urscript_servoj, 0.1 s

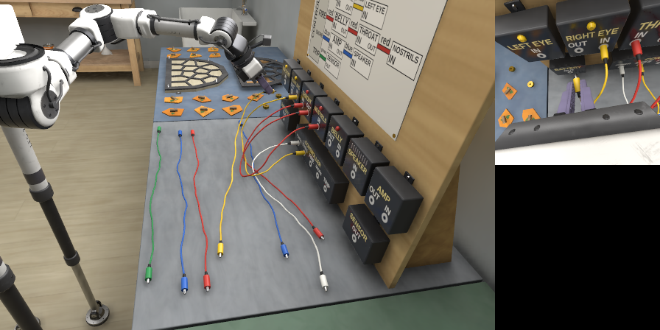R joints -77 103 87 102 -80 -57 -39, 836 229 178, 64 7 -77, 11 -99 0, 11. Torso joints 628. Base. Camera 574 -711 574, 18 79 -58, 98 -19 5
servoj([-1.3437, 1.8036, 1.5267, 1.7742, -1.3938, -0.9872, -0.6749])
rq_move(229)
set_torso([0.628])
set_base([0.000, 0.000, 0.0000])

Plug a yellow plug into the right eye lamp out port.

servoj([-1.2937, 1.7723, 1.5151, 1.6809, -1.4565, -0.9696, -0.5047])
rq_move(254)
set_base([0.000, 0.000, -0.0001])
